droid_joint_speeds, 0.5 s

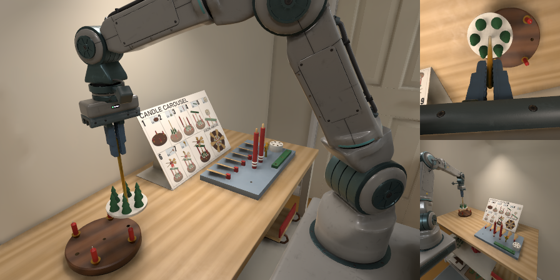R joints -48 26 -32 86 14 72 26, 537 223 286, 0 -1 -100, 20 98 -1, 7. Torso joints 545. Base. Camera 58 556 544, 51 -76 -40, -83 -56 -1

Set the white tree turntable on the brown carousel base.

[0.12, 0.38, 0.09, -0.39, 0.12, 0.02, 0.04, 1.00, 0.000, 0.000, 0.000, 0.000]
